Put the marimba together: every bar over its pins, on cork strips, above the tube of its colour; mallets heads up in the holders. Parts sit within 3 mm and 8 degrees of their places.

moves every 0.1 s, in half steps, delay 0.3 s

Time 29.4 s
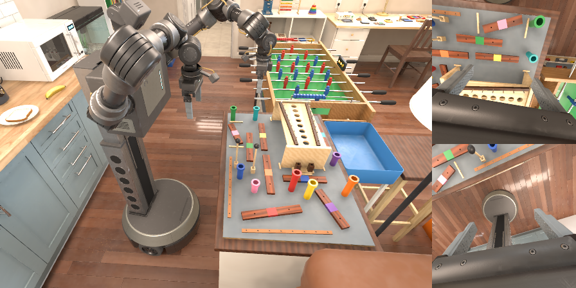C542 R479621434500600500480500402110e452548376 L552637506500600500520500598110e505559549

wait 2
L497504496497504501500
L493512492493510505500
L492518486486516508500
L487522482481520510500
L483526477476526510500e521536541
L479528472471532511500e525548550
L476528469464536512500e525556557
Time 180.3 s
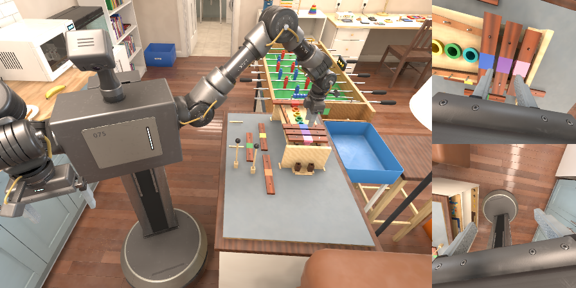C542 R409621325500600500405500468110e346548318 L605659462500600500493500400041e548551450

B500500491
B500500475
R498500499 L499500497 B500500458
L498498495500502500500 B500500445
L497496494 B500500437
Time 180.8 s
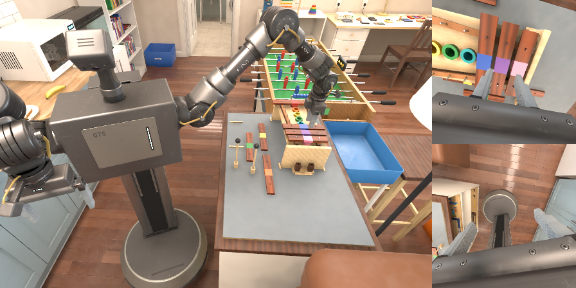C542 R407621325500600500404500471110e343548320 L606659456500600500490500400041e549552446

R496500500 B500500435
B500500438
B500500445
B499500459
B499500475
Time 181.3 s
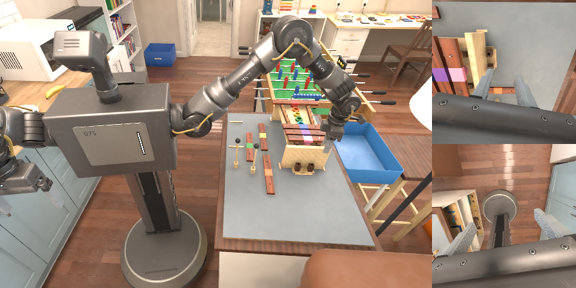C542 R384621329500600500400500494110e321548340 L609658410500600500467500406041e551551414

R502500501 L503502504
R504500500 L502502505 B495500499
B487500500
B479500498
B472500495
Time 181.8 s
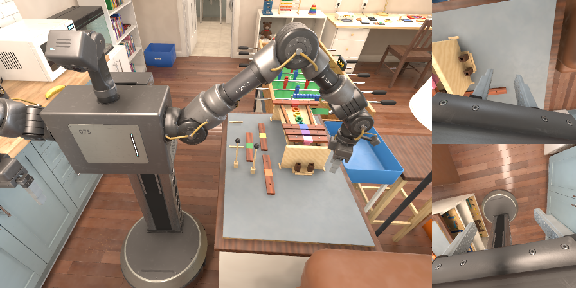C542 R377621333500600500400500502110e315548348 L607659395500600501459501409041e550552404

B464500494
B458500493
B452500492
B445501492
R500498504 B441501492
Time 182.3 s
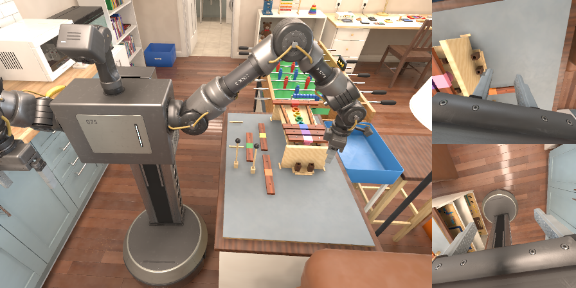C542 R377621350500600500400500503110e315548366 L607659410500600500458500409041e550552419

B437501493
B434501494
B431501493
B430501493
B430501493
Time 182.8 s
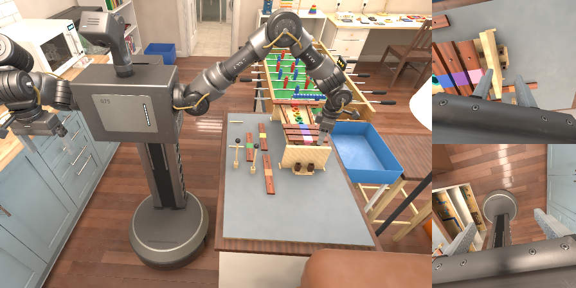C542 R375621380500600500400500506110e314548394 L608659435500600500456500410041e551552441

B430500494
B432500494
L501500498 B432500493
B436501492
B439501493
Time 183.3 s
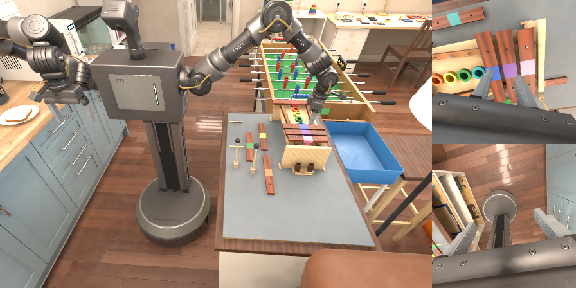C542 R376621424500600500400500508110e315548443 L610659472500600500453500412041e553552483

B443500494
B450500496
B455500495
B462500495
B469500497
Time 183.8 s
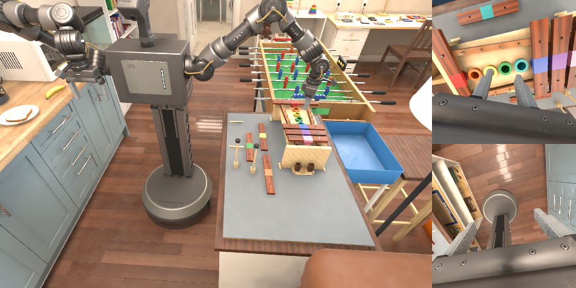C542 R377621455500600500401500511110e316548472 L612659497500600500451500413041e555552507

B476500497
B484500498
B493500499
hold
hold
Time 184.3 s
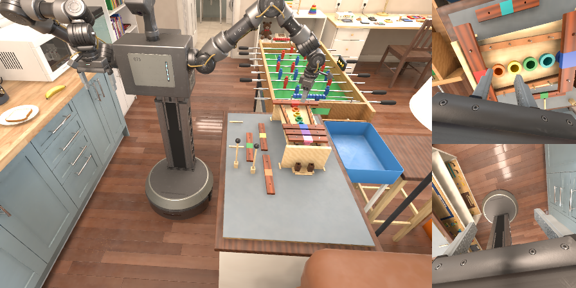C542 R378621474500600500401500512110e318548495 L613659513500600500450500413041e557552526

hold
hold
hold
hold
hold
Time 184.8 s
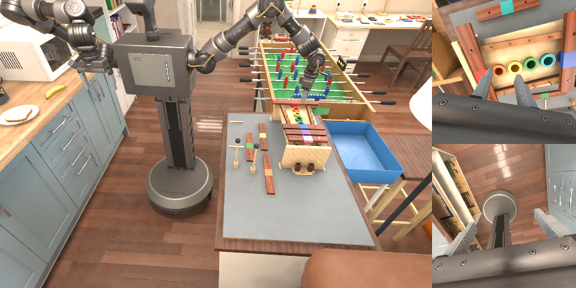C542 R378621473500600500401500512110e318548495 L613659512500600500450500413041e557552526

hold
hold
hold
L499484502
L503474499500502500500
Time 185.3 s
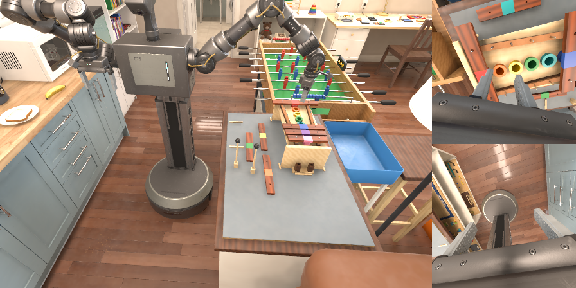C542 R378621473500600500401500512110e318548495 L613659512500600500450500413041e557552526

L513478493500512500500
L525492489500524500500
L536510485500534500500
L543522485500538500509
L545526484500540500500
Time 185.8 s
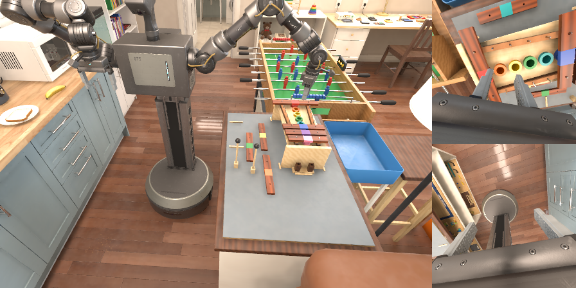C542 R377621474500600500401500512110e318548495 L616655511500600500443500418041e557551525

L544524483500540500500
L541524484500540500500
L539524483500540500500
L542524482498540499500
L544524483498540499500
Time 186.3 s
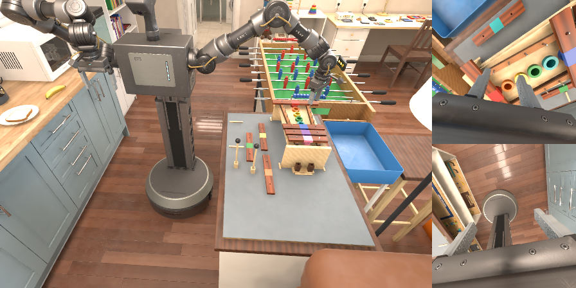C542 R378621474500600500401500512110e318548495 L627661507500600500418500443050e564561519

L544524483500540500500
L543526485501540498500
L541532484499540497500
L541542484498540499500
L538566485500536500500
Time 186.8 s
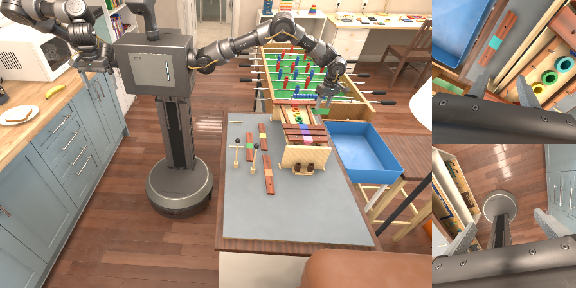C542 R378621474500600500401500512110e318548495 L638667502500600501403500476050e571574514

L536590485500530500500
L525604491500522500500
L515602494498512499500
L504580500
L500548500
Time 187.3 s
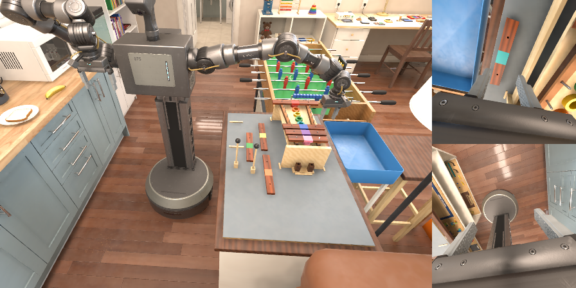C542 R378621474500600500401500512110e318548495 L647686499499600500400499505050e578597513

L498522499
hold
hold
L500500500
hold
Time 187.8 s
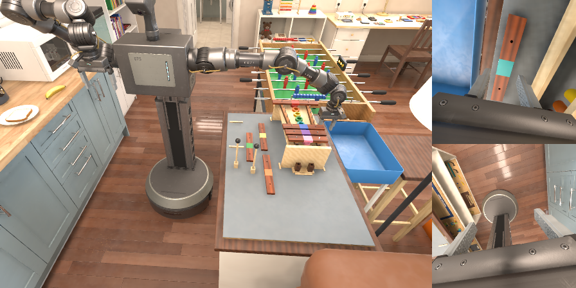C542 R378621474500600500401500512110e318548495 L647698498500600500400500507050e580608513

L499506502
L499518502
L497534501502502501500
L497544501
L499542502
L502532501
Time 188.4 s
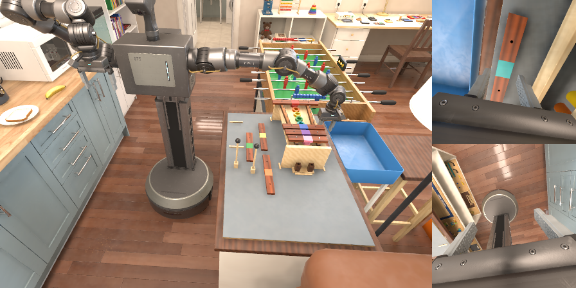C542 R378621474500600500401500512110e318548495 L647700499500600500400500507050e580609513

L502516501
L499506502
hold
hold
L501500498500500500475
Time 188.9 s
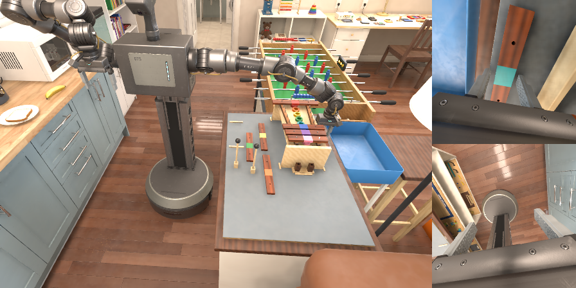C542 R378621474500600500401500512110e318548495 L647708499500600501400500507050e580617513

hold
hold
hold
hold
hold
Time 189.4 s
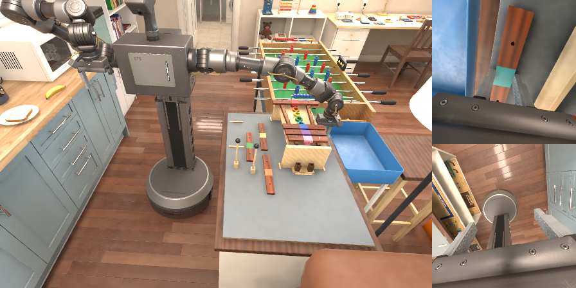C542 R378621474500600500401500512110e318548495 L647708499500600501400500507033e580617513

L498492499
L498478499
L498456499
L500438500
L499420502
L499402502
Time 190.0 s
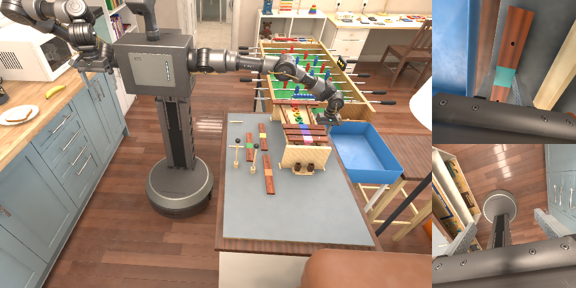C542 R378621474500600500401500512110e318548495 L647706498500600500400500507033e580615513

L499386502
L496382503500498500500
L495384502500494500500
L484396496500484500500
L475416491502474501500
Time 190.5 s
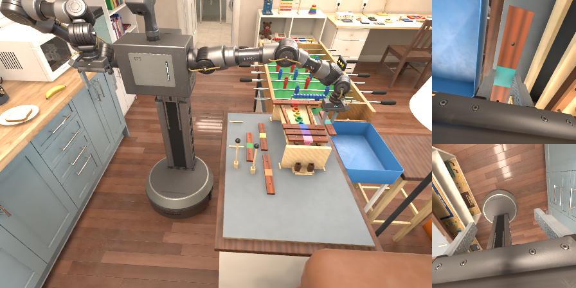C542 R378621474500600500401500512110e318548495 L647679499500600500400500507033e577593513

L466452488502464501500
L462482486500462500500
L462496486500460500500
L464498487500460500500
L464498487500460500500
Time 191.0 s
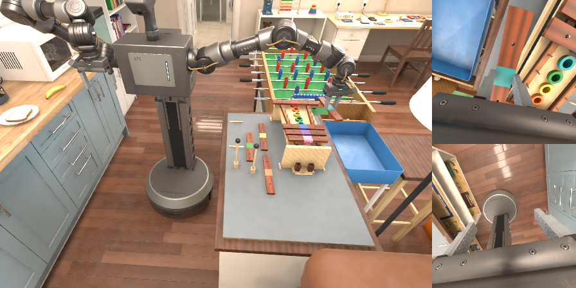C542 R378621474500600500401500512110e318548495 L641662497500600500401500483033e571576512

L462496486500460500500
L462496486500458500500
L462496486500458500500
L462496486500460500500
L464498487500460500500
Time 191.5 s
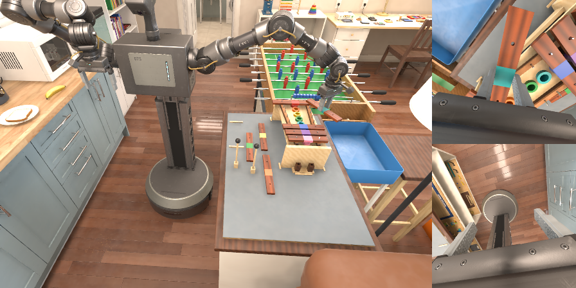C542 R378621474500600500401500512110e318548495 L631662493500600500414500448033e566567511

L464498487500460500500
L461498488499460502500
L461496488500460500500
L461496488500460500500
L464496487500460500500
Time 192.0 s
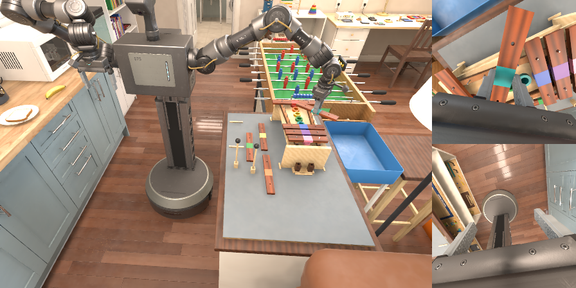C542 R378621474500600500401500512110e318548495 L622661490500600500438500421033e563561513

L464496487500460500500
L464498487500460500500
L462500486500460500500
L464506487499462502500
L471514491499468502500
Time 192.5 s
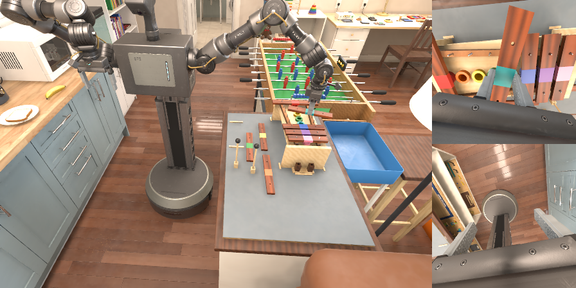C542 R378621474500600500401500512110e318548495 L612661486501600500470500405033e560557516

L483526493500480500500
L495530497
L498522499
hold
hold
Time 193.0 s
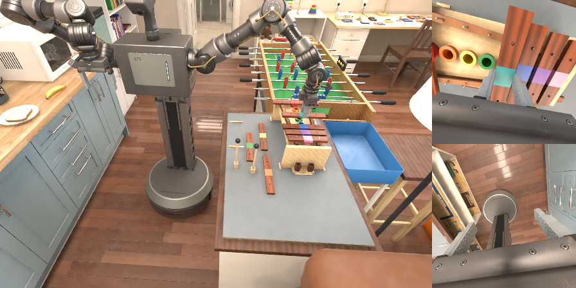C542 R378621474500600500401500512110e318548495 L606665484500600500493500400033e561558518

hold
hold
L500500500
L501504498
L501508498
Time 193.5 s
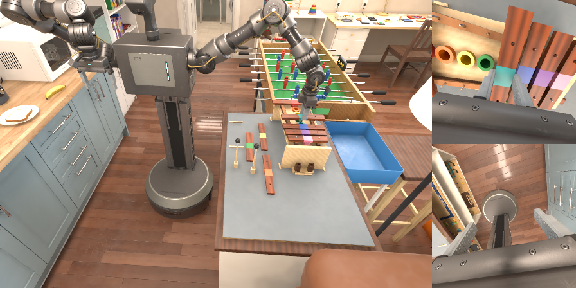C542 R378621474500600500401500512110e318548495 L606666484500600500492500400033e562559518

L500510500
L500510500
L500512500
L500512500
L500514500
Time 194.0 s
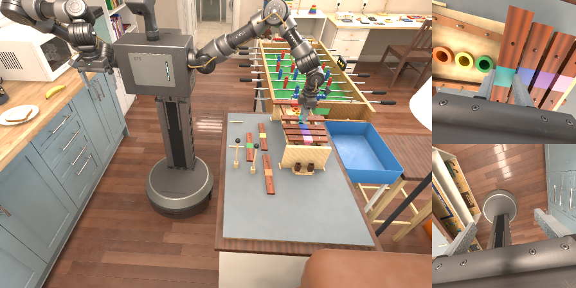C542 R378621474500600500401500512110e318548495 L606668484500600500492500400033e563560517

L499514502
hold
L500502500
hold
hold
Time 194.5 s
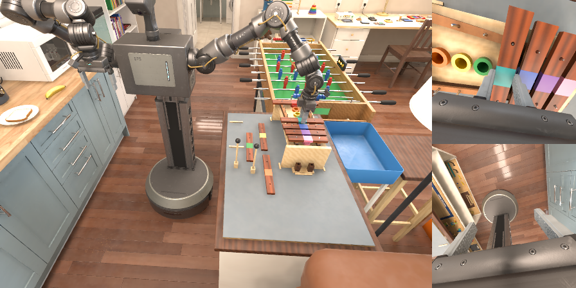C542 R378621474500600500401500512110e318548495 L606672484500600500493500400033e564562517

L500500500500500500510
L500500500500500500508
hold
hold
L499492502
L499480502
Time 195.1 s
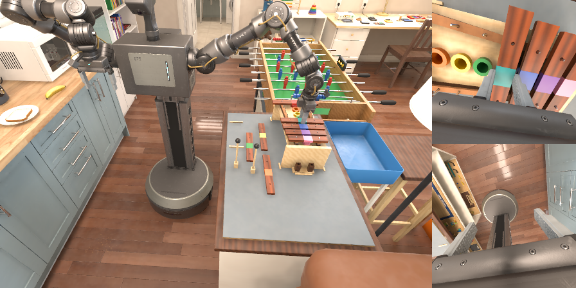C542 R378621474500600500401500512110e318548495 L606672484500600500492500400043e564562517

L495468502500494500509
L486460504500486500500
L476468507500476500500
L469484510500468500500
L465500513499464502500
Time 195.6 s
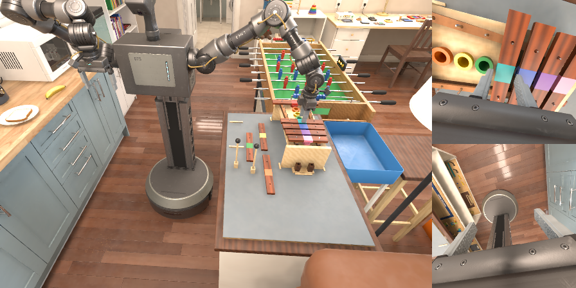C542 R378621474500600500401500512110e318548495 L606667484500600500495500400048e562558518

L465504513500462500500
L465504513500460500500
L464504512500460500500
L463504514500460500500
L461504513500462500500
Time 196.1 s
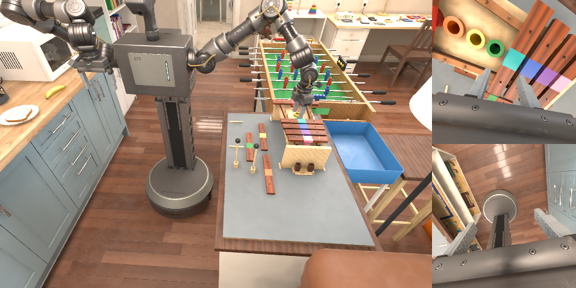C542 R378621474500600500401500512110e318548495 L598665487501600500525500403050e560555525

L464504512500462500500
L464504512501462503500
L464504512501460503500
L465504513500460500500
L463502514500460500500e494492515
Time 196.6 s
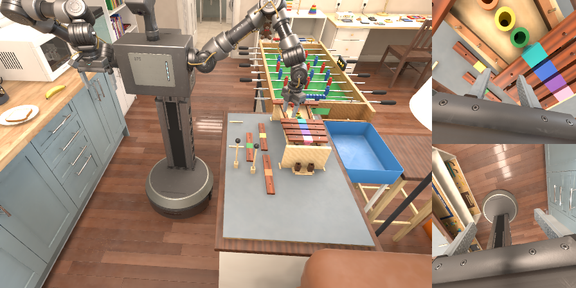C542 R378621474500600500401500512110e318548495 L588666490501600500557499418050e560554532

L463502514500462500500
L463504514500462500500
L464504512500462500500
L465504513500460500500
L465504513500460500500
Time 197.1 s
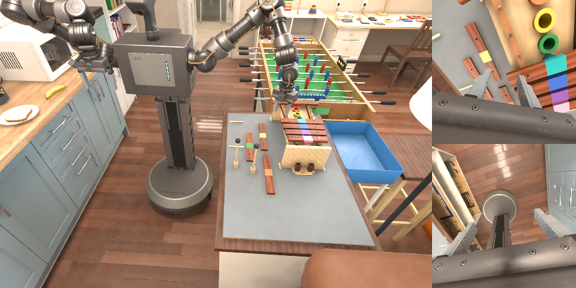C542 R378621474500600500401500512110e318548495 L579667493500600500582500442050e559553536

L464514512500460500500
L464530512499462502500
L466558511499466502500
L475586509500472500500
L484602505502482501500
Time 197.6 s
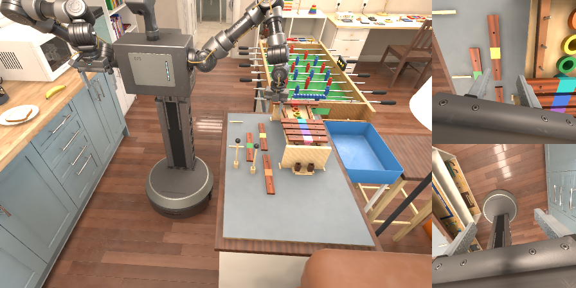C542 R378621474500600500401500512110e318548495 L571668496501600500596499471050e559553539

L492606502502490501500
L496588503500496500500
L499560502
L499532502
L499512502
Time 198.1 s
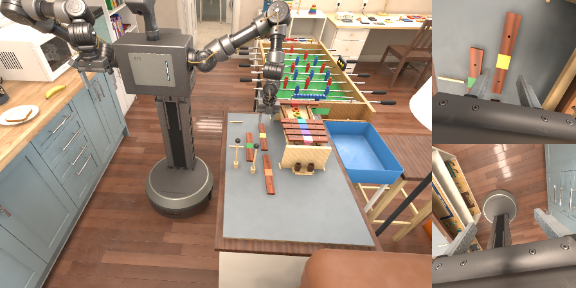C542 R378621473500600500401500512110e318548495 L565692498500600501600500493050e572572532

hold
hold
hold
L498512499
L497526498
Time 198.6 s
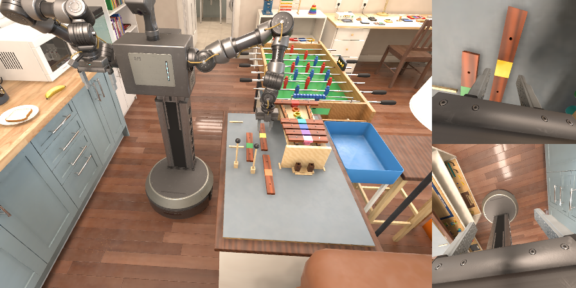C542 R378621474500600500401500512110e318548495 L565698499500600500600500493050e574576530

L498540499
L501544498
L500536500
L500524500
L499512502
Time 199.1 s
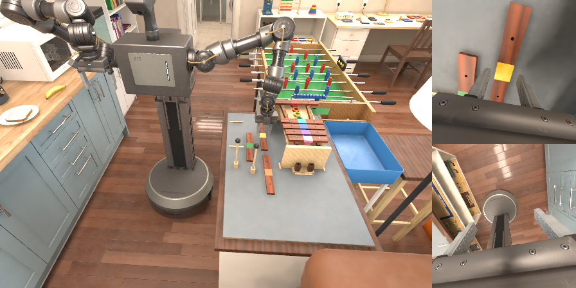C542 R378621474500600500401500512110e318548495 L565706498500600500600500493050e576582528

hold
hold
L500498500500500500475
hold
hold
hold
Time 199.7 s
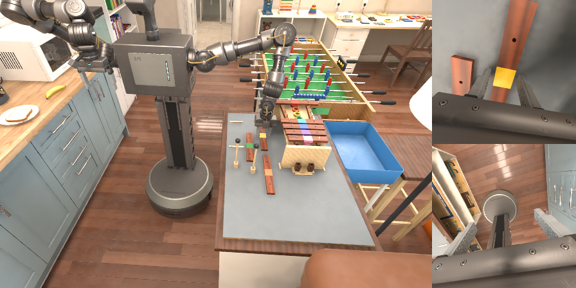C542 R378621474500600500401500512110e318548495 L565709498500600500600500493050e577585527

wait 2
L500498500
L500486500
L500470500
L498444499
L497420501
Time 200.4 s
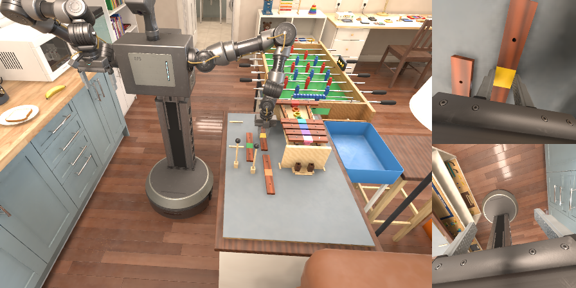C542 R378621474500600500401500512110e318548495 L565709498500600500600500493033e577584527

L498398499
L500386500
L502382501499504502500e436402537
L508388502500510500500e434410537
L519412503502522501500
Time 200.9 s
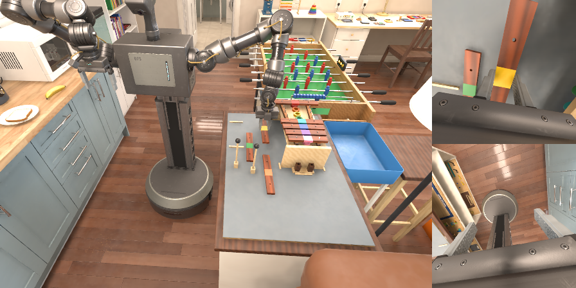C542 R378621474500600500401500512110e318548495 L565690498500600500600500493033e569566534

L531438506502532501500
L538466505499538502500
L542484507500540500500
L541492509500540500500
L539492508500540500500
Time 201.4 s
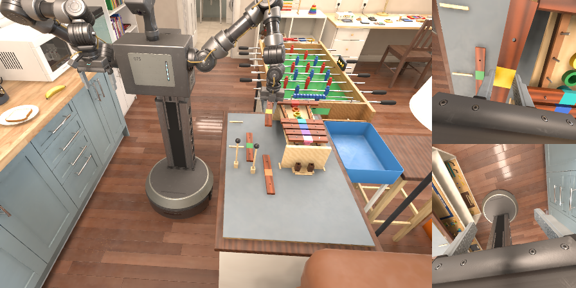C542 R377621474500600500401500512110e318548495 L569667499500600500597500475033e557552541

L537490507498540499500
L537490507499540497500
L537492507501538498500
L537492507501538498500
L537492507500540500500
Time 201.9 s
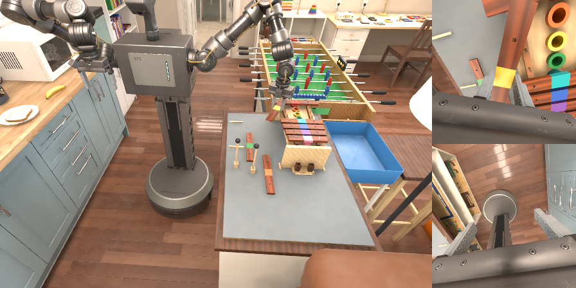C542 R378621474500600500401500512110e318548495 L579665501499600500582500443033e557551542

L539490508500540500500
L539490508500540500500
L537490507500540500500
L537492507501540498500
L537492507501540498500
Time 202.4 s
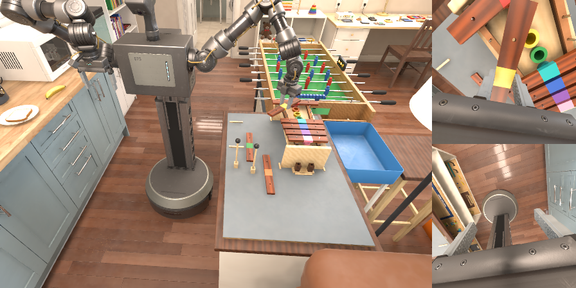C542 R378621474500600500401500512110e318548495 L589662502500600500557500418033e557551540

L537490507498540499500e501498482
L539490508500540500500e501500482
L539490508500540500500e503502483
L537494507500540500500e505506482
L533510507500536500500e511512483
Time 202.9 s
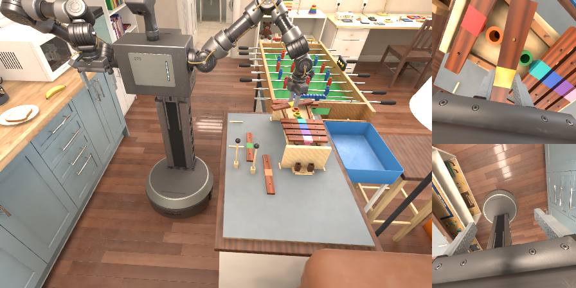C542 R378621474500600500401500512110e318548495 L599660504500600500524500403033e557551537

L525528505500528500500
L516538504501516498500
L506536501
L500520500498500499500
hold
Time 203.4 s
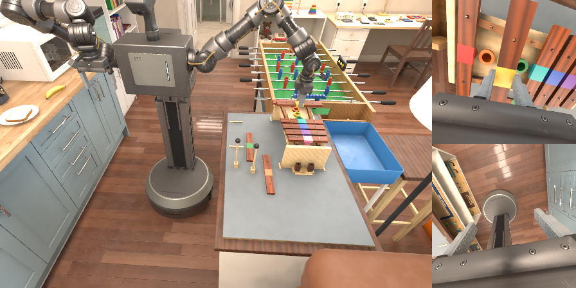C542 R378621474500600500401500512110e318548495 L607663506500600500494500400033e561555533

hold
hold
L500500500
hold
L500502500
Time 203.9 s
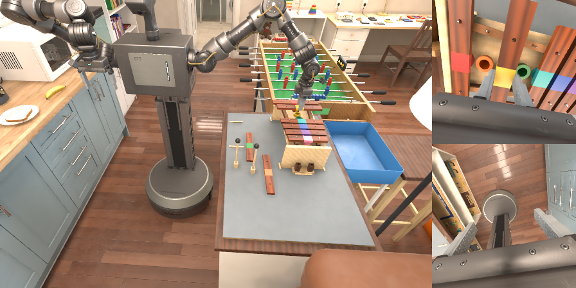C542 R378621474500600500401500512110e318548495 L608667506500600500493500400033e562557533

hold
hold
hold
L500502500
L499508502
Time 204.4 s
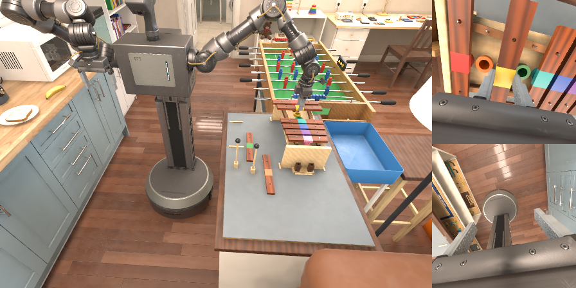C542 R378621474500600500401500512110e318548495 L608667506500600500493500400033e562557533

L499510502
L500512500
L500514500
L500516500
L498516499
L498516499
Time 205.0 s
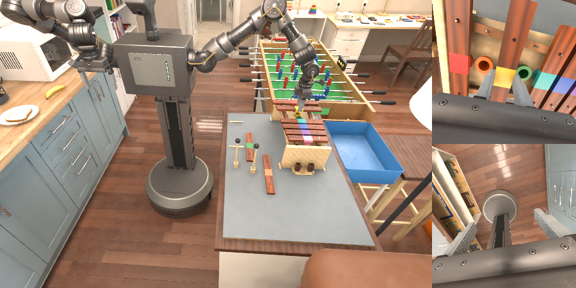C542 R378621474500600500401500512110e318548495 L608669506500600500493500400033e563558533

L499510502
hold
hold
hold
hold
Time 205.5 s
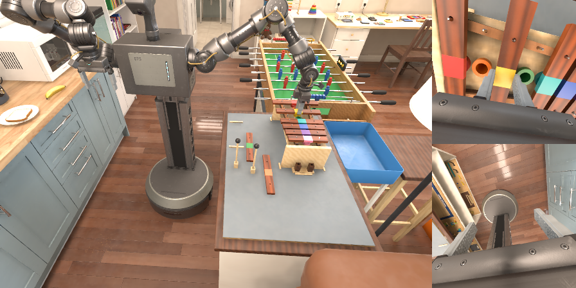C542 R378621474500600500401500512110e318548495 L608673506500600500493500400033e565561533

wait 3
L499498502500500500510
L499498502502500501508
hold
hold
L498492499
L498480499
L498456499498500499509
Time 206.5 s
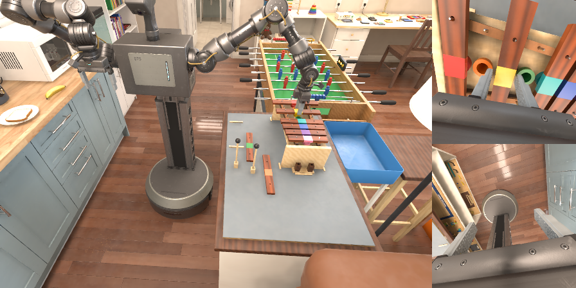C542 R378621474500600500401500512110e318548495 L608673506500600500493500400041e565561532

L498430499
L484430496500490500500
L464456487502476501500
L450488479500466500500
L448508478500462500500
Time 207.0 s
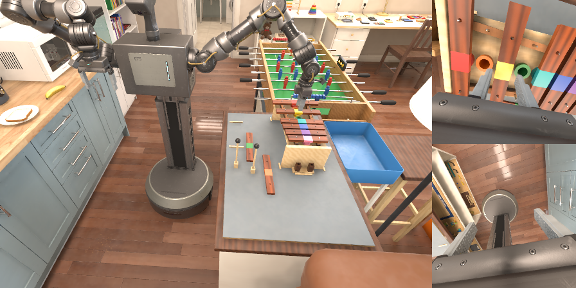C542 R378621474500600500401500512110e318548495 L607663506500600500494500400050e559553534

L445514479499460502500
L445516479499460502500
L445514479500462500500
L444514478500462500500e498498495
L444514478500462500500
